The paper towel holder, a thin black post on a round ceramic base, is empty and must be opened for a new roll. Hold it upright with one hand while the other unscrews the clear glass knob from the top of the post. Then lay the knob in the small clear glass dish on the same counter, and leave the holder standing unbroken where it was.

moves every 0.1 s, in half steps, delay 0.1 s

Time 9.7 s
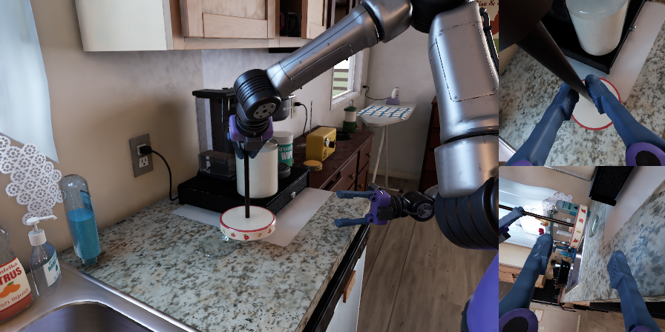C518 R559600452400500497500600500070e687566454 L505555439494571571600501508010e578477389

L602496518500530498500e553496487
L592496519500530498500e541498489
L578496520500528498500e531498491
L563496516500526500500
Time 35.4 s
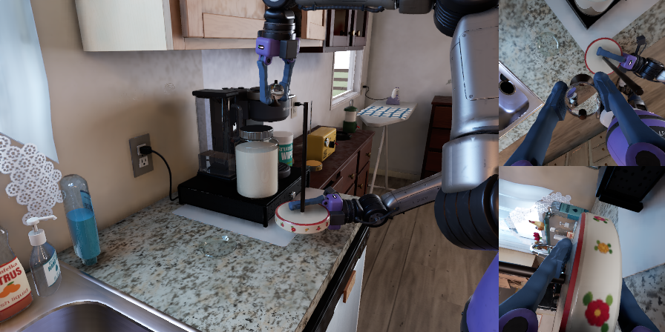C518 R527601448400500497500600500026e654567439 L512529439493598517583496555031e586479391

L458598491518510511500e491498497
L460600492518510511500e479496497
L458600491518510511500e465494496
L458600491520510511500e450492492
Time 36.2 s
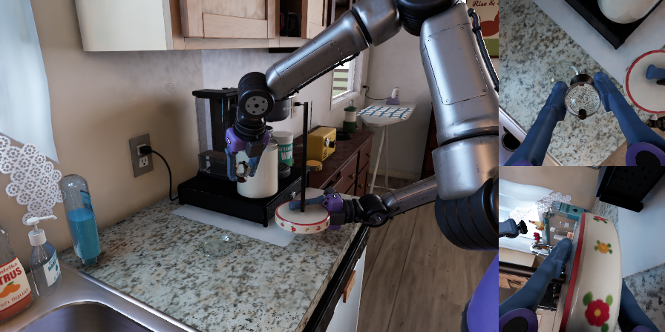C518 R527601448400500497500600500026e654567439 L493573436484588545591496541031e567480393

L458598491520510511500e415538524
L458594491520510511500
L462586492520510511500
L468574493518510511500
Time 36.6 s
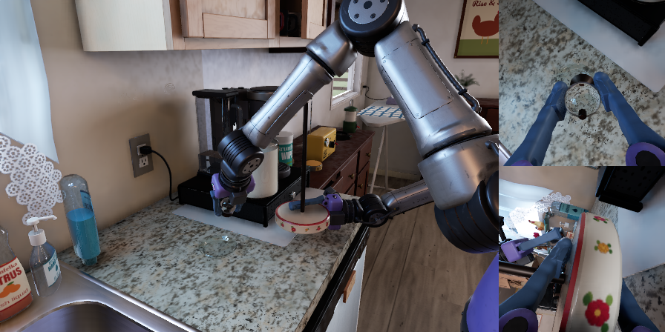C518 R527601448400500497500600500026e655567439 L484593434481579558594497534031e546488395

L477558496516508510500
L483540497511508508500
L489524498507506505500
L494512499504502501500
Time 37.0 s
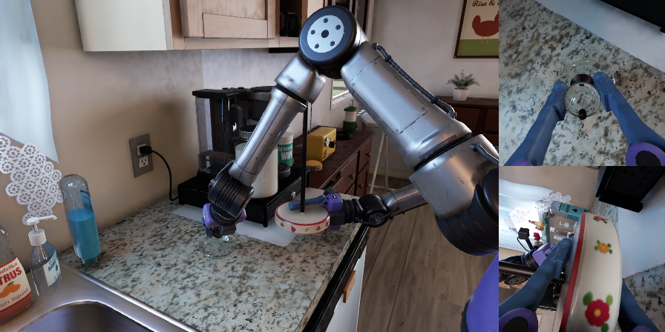C518 R527601448400500497500600500026e654567439 L480603433480573566596500528031e535496396

hold
hold
hold
hold
L498508502
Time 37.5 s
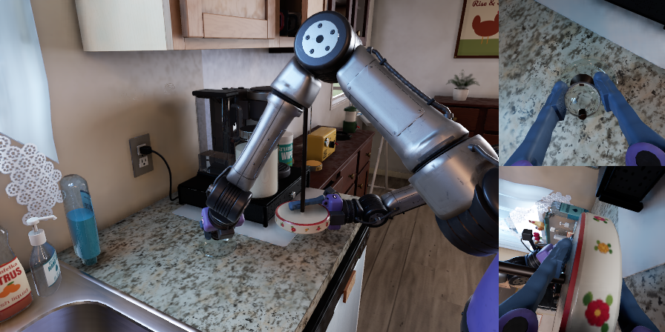C518 R527601448400500497500600500026e654567439 L480604433480572566596500529031e534497396

L497518509
L497530517e496532525
L495536521e504544540
L495534519e506544539
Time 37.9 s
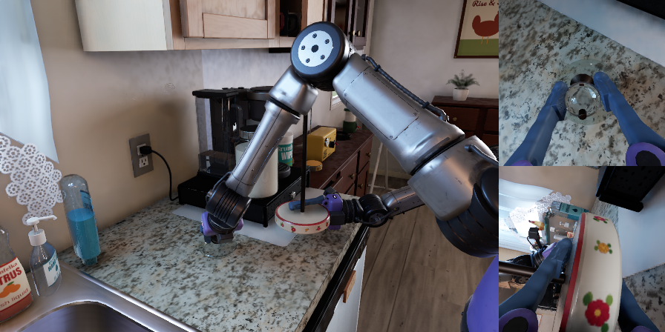C518 R527601448400500497500600500026e654567439 L479610436481572566596499528031e534503401

L496524515e507534529
L499512506e507522519
L500504502500500502521e508514515
Le506510509
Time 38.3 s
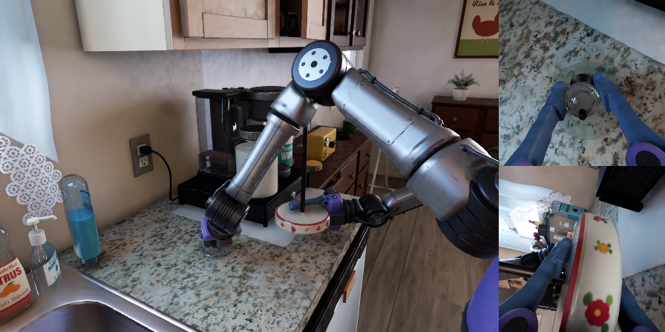C518 R527600448400500497500600500026e654567439 L478613438480572567596500528031e536509406

hold
hold
L502496498
L503488491e509496503
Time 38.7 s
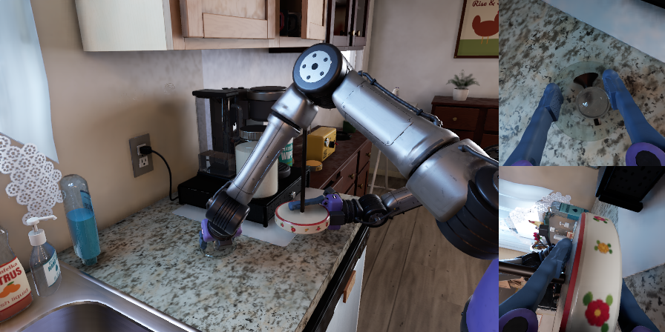C518 R527601448400500497500600500026e654567439 L478614438480572567596500528052e536509407

L504478485e517492507
L508456476e529478505
L513434469e533458493
L525416470500504500500e541440479
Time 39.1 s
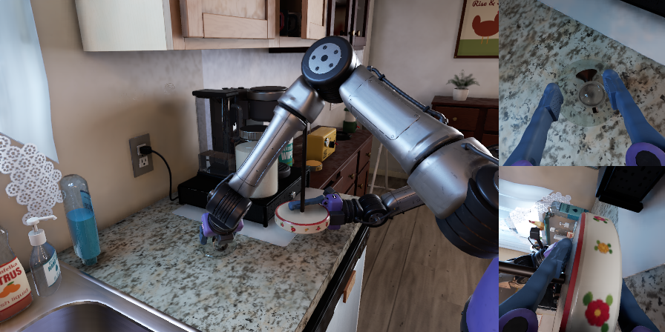C518 R527601448400500497500600500026e654567439 L480605433480572567596500528052e542504407

L539408479500510498500
L552406494502518500500
L559406505502526500500
L562408508500532500500
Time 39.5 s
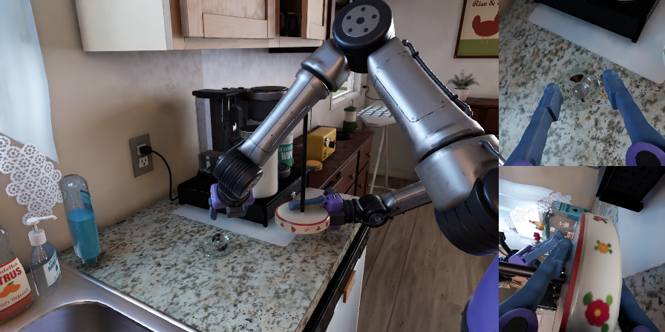C518 R527601448400500497500600500026e654567439 L490584431489571569599500516052e554490401

L562408510500538500500
L565408512502540500500
L564410510502538498500
L574422506500534498500e553466465
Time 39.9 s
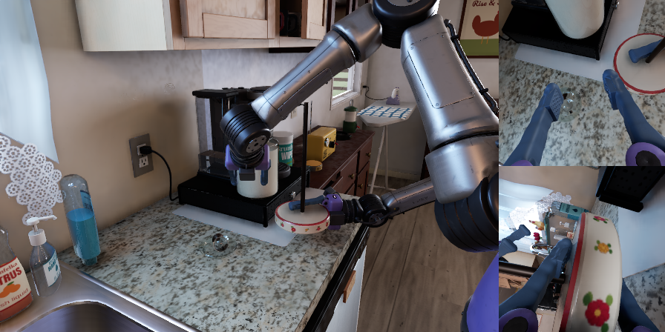C518 R527601448400500497500600500026e654567439 L504564433508571570599500489052e566481394

L585436502500530500500
L597462498502522500500
L599486500502514500500
L584500521
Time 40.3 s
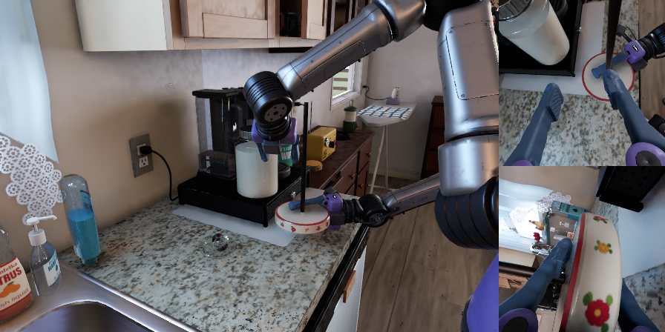C518 R527601448400500497500600500026e654567439 L524555433519571568596500473052e582476389

L559500541e549504492
L536500549e523502494
L519498543
L511500531
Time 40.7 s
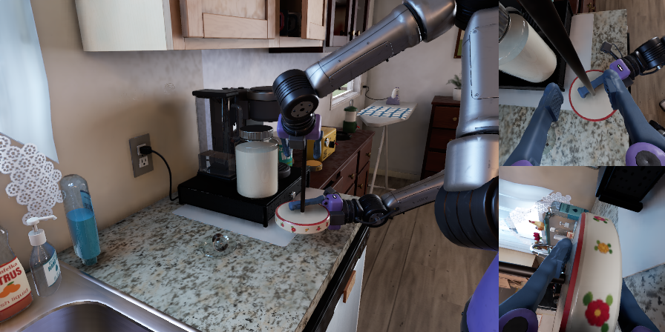C518 R527601448400500497500600500026e654567439 L533556443520571568596500472052e590477388

L505500517
L503500508
hold
hold
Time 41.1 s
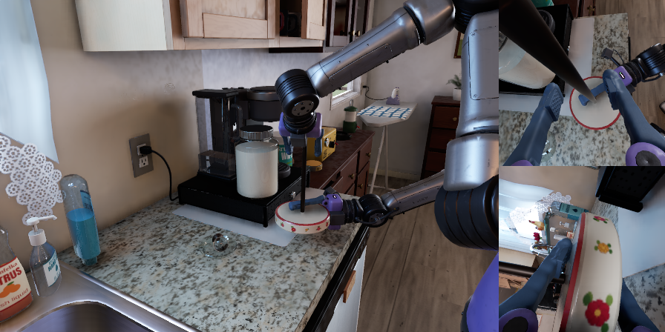C518 R527601448400500497500600500026e654567439 L534556445520571568596500472052e591478389

L500498498500500500460
L500498498500500500460
L500500500500500500460
L500500500
L500500500500500500467
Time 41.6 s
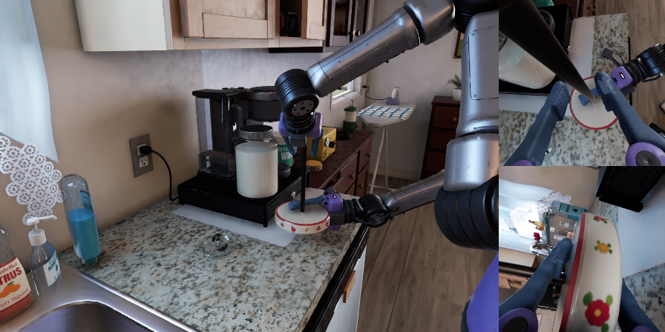C518 R527601448400500498500600500026e654567439 L534556445520571568596500472013e591478389

hold
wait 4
R502496500500500502539
hold
hold
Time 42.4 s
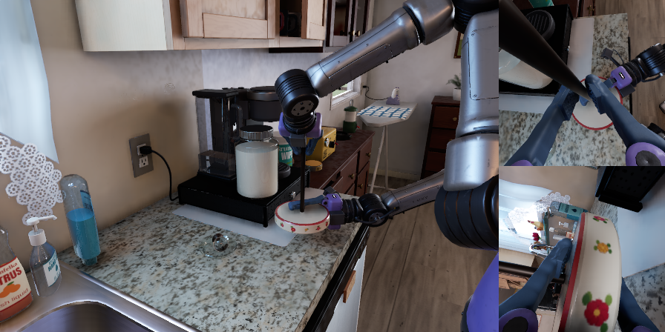C518 R527601448400501498501600500026e654567439 L534556445520571568596500472010e591478389

hold
hold
hold
R508502501
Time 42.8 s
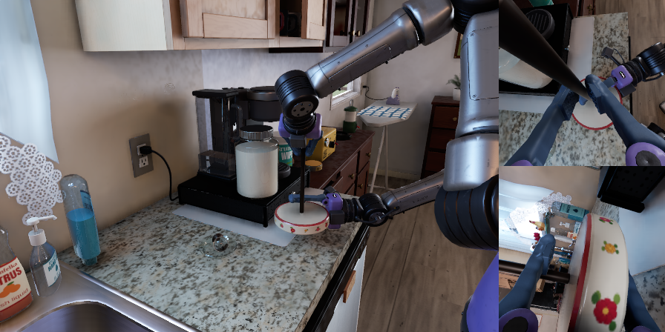C518 R527600448400500498500600500065e655567439 L534556445520571568596500472010e591478390

R521502505
R547500513
R575498522
R593498525e587488551 L498494498500498500500
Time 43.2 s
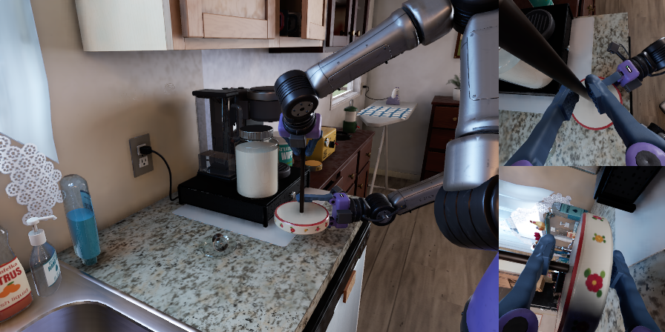C518 R537600451400500498500600500065e665567446 L534556445520571568596500472010e591478390

R598500527 L489494496500496500500
R591500524 L474494492500490500500
R578500520 L460494488500484500500
R559498515 L441492483500478500500
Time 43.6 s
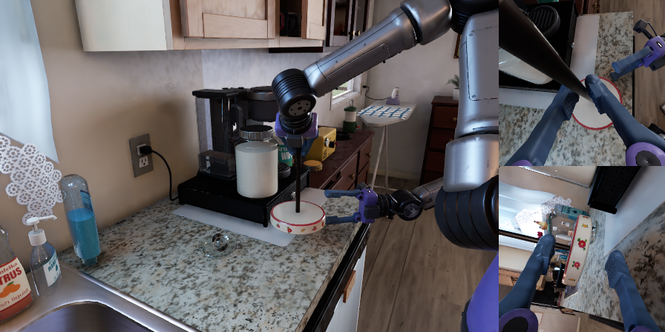C518 R556600457400500498500600500065e683565454 L528555444515571569598500479010e589478390

R538500510 L423490478500474500500
R521500505 L407484475502472502500e453494499
L397484474502472502500e443494499
L391486479500472500500e440502506
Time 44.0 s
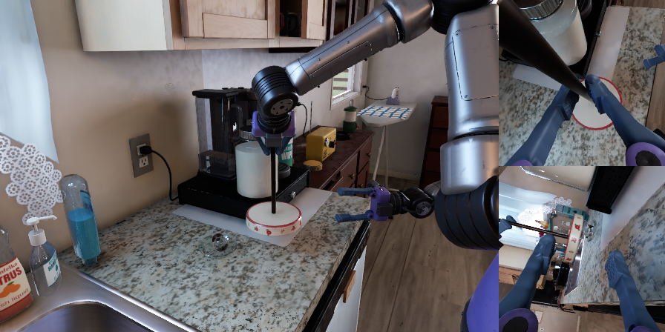C518 R562600458400500498500600500065e688563455 L509553439501570571600500498010e579477391

L391490491500472500500e441512514
L392492507500470502500e442518519
L394494521500470502500e445524525
R502500500 L396494531500472500500e446532529
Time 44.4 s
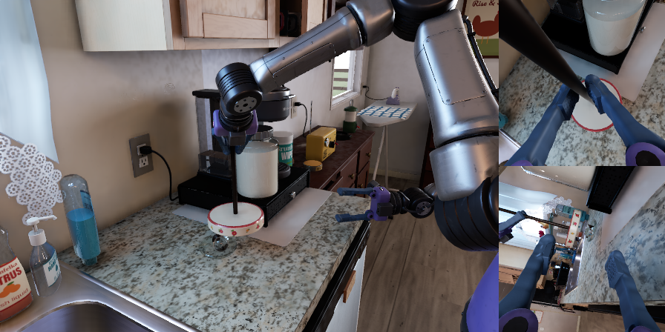C518 R561600458400500498500600500065e688563455 L485552440486571569598500520010e566481395

L397494539500472500500e446538531
L400496543502470502500e448542531
L400496543502470502500e448546531
L399496541500472502500e444552527
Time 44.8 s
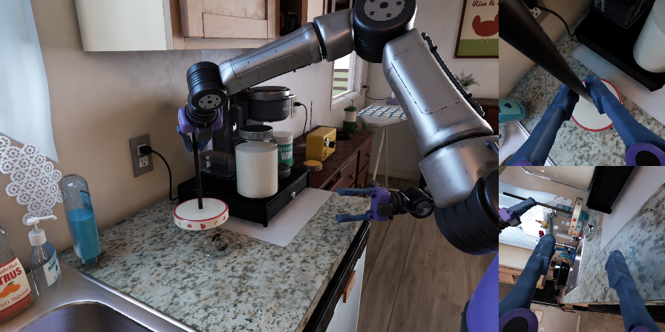C518 R562600458400500498500600500065e688563455 L462552449472571564591499540010e554491402

L399496541500472502500e441556526
L401504540502472502500e439566524
L403514540502472502500e434574519
L411526537500470502500e437578514
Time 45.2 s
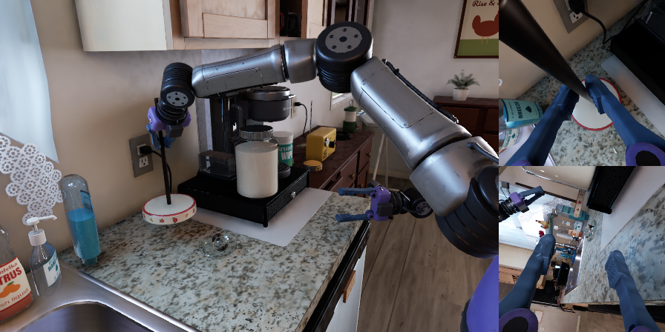C518 R562600458400500498500600500065e688563455 L440554457460572557581499558010e539506407

L420534533500470502500
L435534527503472504500
L451532520502474502500
L466532516502480502500
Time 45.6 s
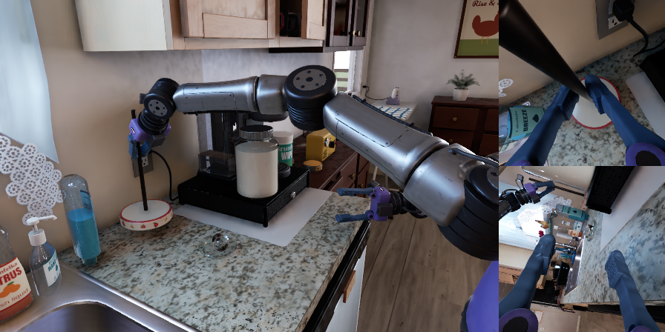C518 R562600458400500498500600500065e688563455 L424563463448571547567500574010e528522408

L478532512502486502500
L489528506500490502500
L496522501
L502516500
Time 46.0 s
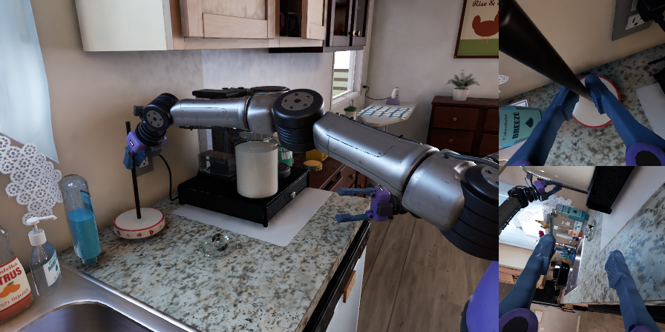C518 R562600458400500498500600500065e688563455 L421570465444571543561500579010e525530408

L502510500
L502502500
hold
hold
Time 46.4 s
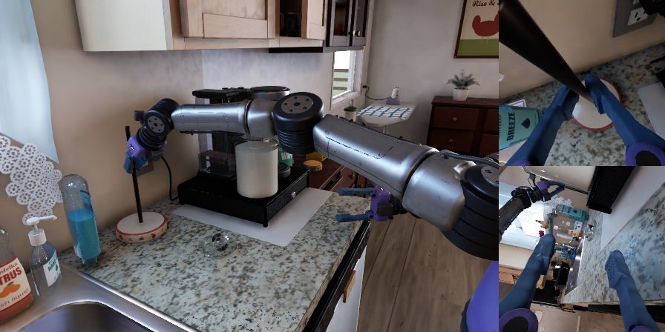C518 R562600458400500498500600500065e688563455 L421572465444571543561500579010e525531408

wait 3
R500500500
hold
hold
R502500500 L502500500500500500540
L502500500500500500540
L500500500500500500540
L500500500500500500531
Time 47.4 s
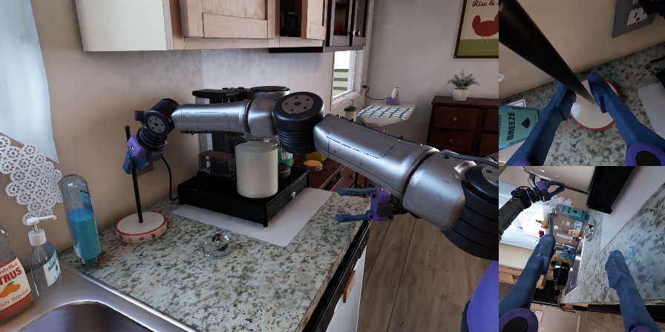C518 R562600458400500498500600500065e688563455 L421571465444570543561500579042e525531408

hold
L500500500
R500500500 L502500498
L511500490
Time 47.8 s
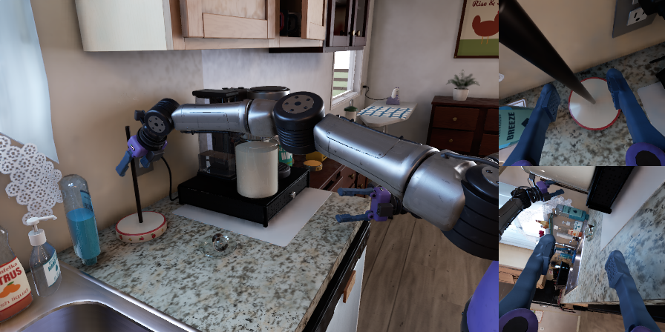C518 R562600458400500498500600500065e688563455 L421572465444570543561500579060e525530408

L525494482500500500540
L547488466
L567486451
L578486441
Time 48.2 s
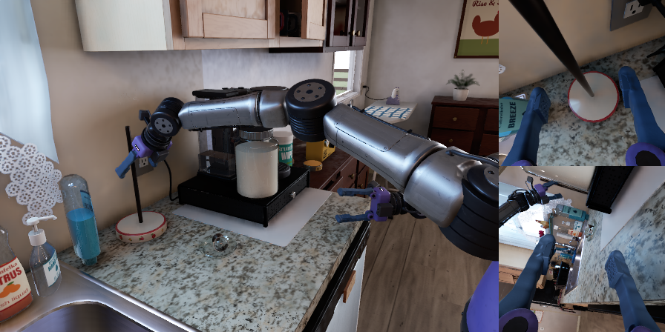C518 R562601458400500497500600500065e688564455 L428570459444570543561500579100e538519413

L577486439
L566488447
L550492461
L529496477
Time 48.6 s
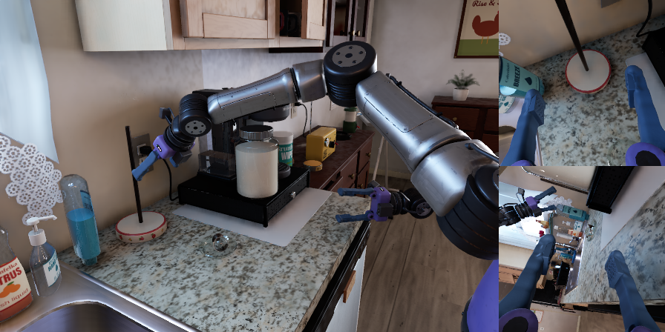C518 R562600458400500497500600500065e688564455 L444567447443570543561500579100e553506413

L513498490e507484493
L503500495500500498500e499492494
hold
hold
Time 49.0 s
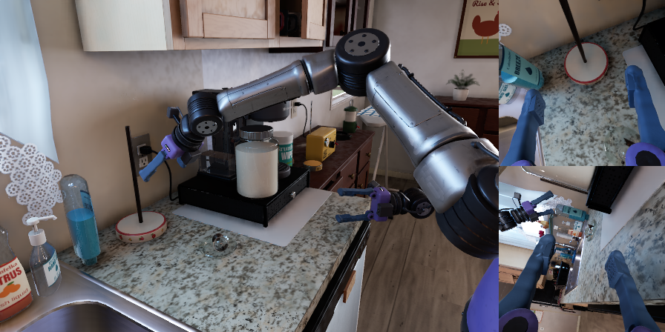C518 R562601458400500498500600500065e688564455 L447567445444570543561500579100e554504412

hold
hold
hold
hold
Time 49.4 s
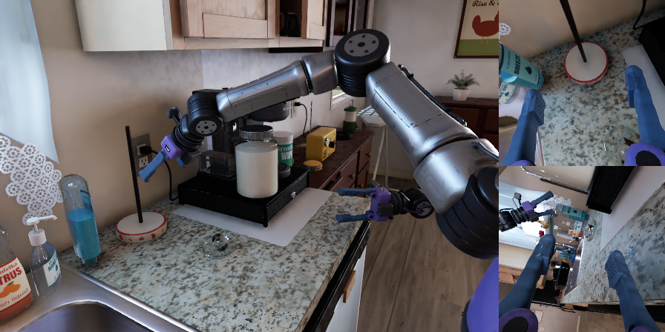C518 R562600458400500498500600500065e688564455 L447567445444571543561500579100e554504412

hold
hold
hold
hold
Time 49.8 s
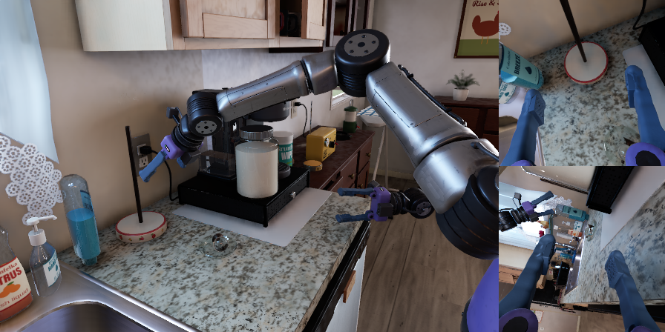C518 R562600458400500498500600500065e688564455 L447567445444571543561500579100e554504412

done
